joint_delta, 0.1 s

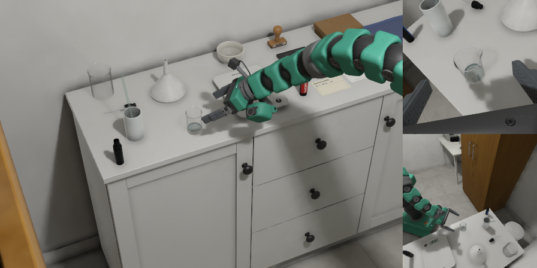R joints 41 17 -14 20 -71 -11 -109, 787 -226 100, 79 12 -60, 11 -99 -5, 110. Torso joints 275. Camera 227 1124 1339, 30 -67 -68, -93 -38 -3

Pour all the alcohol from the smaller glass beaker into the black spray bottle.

R526509491487443493505500
